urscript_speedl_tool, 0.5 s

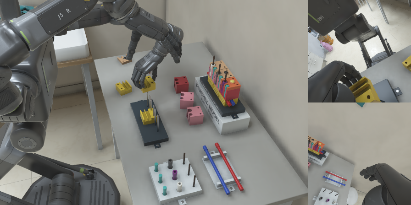R -9 504 726, 0 100 0, 100 0 7, 96, tips 15 -12 123, 21 106 124, 4 106 125, -13 107 122, -28 104 102. L -44 871 1074, 0 100 -1, 91 0 41, 51, tips 15 -12 124, 21 -78 126, 4 -78 125, -13 -78 122, -27 -73 109. Base. Camera 1037, -1 68 73, 100 1 0

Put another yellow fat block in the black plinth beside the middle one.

speedl(in_tool([-0.001, 0.000, 0.000, 0.00, 0.00, 0.00]), a=5) # right
rq_move(0) # right
set_thumb([0.000, 0.000, 0.000]) # right
set_index([0.000, 0.000, 0.000]) # right
set_middle([0.000, 0.000, 0.000]) # right
set_ring([0.000, 0.000, 0.000]) # right
set_little([0.000, 0.000, 0.000]) # right
speedl(in_tool([-0.022, -0.020, 0.012, 0.00, 0.00, 0.23]), a=5) # left
rq_move(158) # left
set_thumb([0.000, 0.000, 0.000]) # left
set_index([0.000, 0.000, 0.000]) # left
set_middle([0.000, 0.000, 0.000]) # left
set_ring([0.000, 0.000, 0.000]) # left
set_little([0.000, 0.000, 0.000]) # left
set_base([0.000, 0.000, 0.000])
